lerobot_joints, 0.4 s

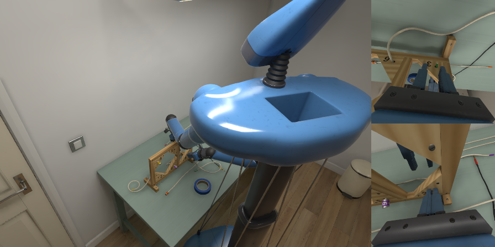R joints -45 3 76 -22 -32 -152, 485 129 96, 66 39 -64, 50 -86 0, 4. L joints 2 32 51 13 -103 -153, 544 180 129, -33 -22 -92, 48 -88 4, 30. Torso joints 828. Base. Camera -560 529 1215, 76 -26 -60, -30 -95 4
{"right_j1.pos": -45.1, "right_j2.pos": 3.4, "right_j3.pos": 76.3, "right_j4.pos": -21.6, "right_j5.pos": -32.2, "right_j6.pos": -151.7, "right_grip.pos": 4, "left_j1.pos": 1.5, "left_j2.pos": 32.4, "left_j3.pos": 51.2, "left_j4.pos": 12.8, "left_j5.pos": -103.4, "left_j6.pos": -152.6, "left_grip.pos": 32, "t1.pos": 828.5, "forward.pos": 0.0, "left.pos": 0.0, "turn_left.pos": 0.0}

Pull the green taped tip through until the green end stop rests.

{"right_j1.pos": -45.1, "right_j2.pos": 3.4, "right_j3.pos": 76.2, "right_j4.pos": -21.5, "right_j5.pos": -32.2, "right_j6.pos": -151.8, "right_grip.pos": 0, "left_j1.pos": 0.9, "left_j2.pos": 37.8, "left_j3.pos": 34.7, "left_j4.pos": 15.6, "left_j5.pos": -95.8, "left_j6.pos": -155.1, "left_grip.pos": 32, "t1.pos": 828.5, "forward.pos": 0.0, "left.pos": 0.0, "turn_left.pos": 0.0}
